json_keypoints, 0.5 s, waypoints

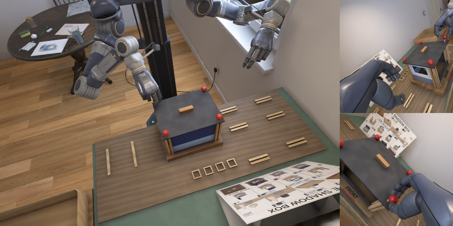R 414 -115 1101, 0 0 -100, 97 25 0, 16, tips 15 30 124, 24 61 126, 6 61 125, -10 43 56, -22 42 50. L 414 297 1156, 13 -39 -91, -76 55 -35, 38, tips 15 -20 124, 24 -73 125, 6 -74 126, -10 -40 66, -22 -39 60. Base. Camera 953 -127 1708, -59 7 -80, 27 95 -12
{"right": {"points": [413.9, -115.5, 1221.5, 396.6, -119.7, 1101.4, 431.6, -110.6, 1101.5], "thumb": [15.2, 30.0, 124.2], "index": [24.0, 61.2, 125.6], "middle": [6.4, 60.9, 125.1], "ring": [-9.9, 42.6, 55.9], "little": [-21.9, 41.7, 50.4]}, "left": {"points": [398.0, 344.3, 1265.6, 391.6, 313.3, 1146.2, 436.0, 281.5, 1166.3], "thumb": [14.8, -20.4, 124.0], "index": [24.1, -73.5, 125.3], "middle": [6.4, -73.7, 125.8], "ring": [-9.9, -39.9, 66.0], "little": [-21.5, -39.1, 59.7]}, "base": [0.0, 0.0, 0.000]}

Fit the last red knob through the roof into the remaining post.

{"right": {"points": [416.3, -114.1, 1215.5, 406.0, -116.6, 1095.4, 427.2, -111.1, 1095.5], "thumb": [16.3, 45.7, 119.1], "index": [22.7, 53.7, 122.4], "middle": [6.3, 54.9, 123.1], "ring": [-10.0, 42.9, 55.8], "little": [-21.5, 41.7, 50.3]}, "left": {"points": [398.8, 344.2, 1265.4, 392.3, 313.2, 1146.0, 436.9, 281.3, 1166.1], "thumb": [15.0, -20.2, 124.0], "index": [24.1, -73.6, 125.3], "middle": [6.3, -73.7, 125.8], "ring": [-9.9, -39.9, 66.1], "little": [-21.4, -39.1, 59.0]}, "base": [-0.2, -0.2, 0.000]}
